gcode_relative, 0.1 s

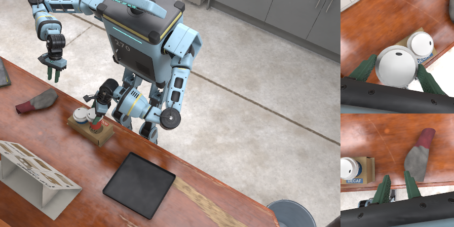R 391 -272 206, 38 7 -92, 18 -98 0, 30. L 420 24 176, 27 -28 -92, -72 -69 0, 86. Base. Camera 1171 820 1676, -53 -27 -80, -56 83 9

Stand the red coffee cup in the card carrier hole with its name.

T2 G91 G1 X0.1 Y-0.1 Z-6.9 A0.0 B0.0 C0.0 S69.9
